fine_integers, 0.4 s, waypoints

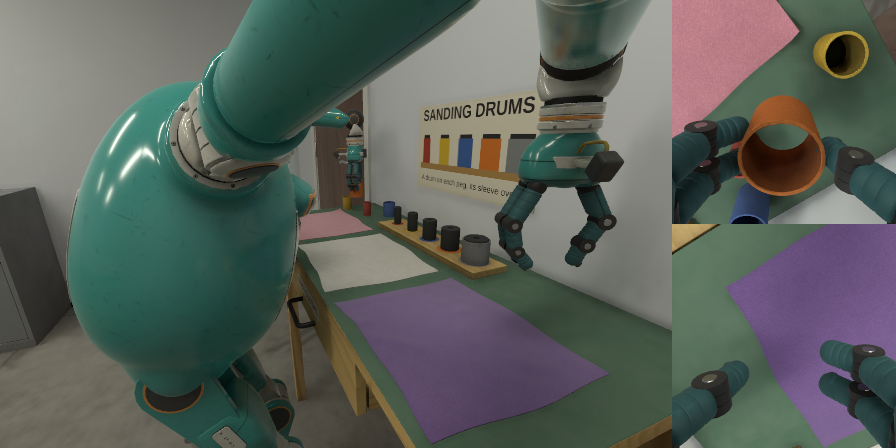R 394 -379 1001, -1 0 -100, -91 42 1, 44, tips 0 -31 145, 12 30 147, -12 30 147. L 483 444 964, 2 0 -100, 64 77 1, 42, tips 0 30 145, 12 -29 146, -12 -29 146. Base. Camera 28 -640 1160, 31 91 -28, 94 -33 -5
39391,-37934,100085,16897,-26396,-94,4432,0,-3113,14530,1152,3048,14651,-1152,3008,14674,48260,44381,96373,10584,29413,16,4190,0,2960,14499,1152,-2949,14631,-1152,-2931,14640,0,0,0

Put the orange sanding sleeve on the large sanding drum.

39381,-37940,99999,16890,-26386,-103,4414,0,-3075,14524,1151,3031,14642,-1151,3018,14667,48585,38651,100395,11030,29229,6,2697,0,1894,14219,1151,-2086,14454,-1152,-2066,14460,-5,3,0
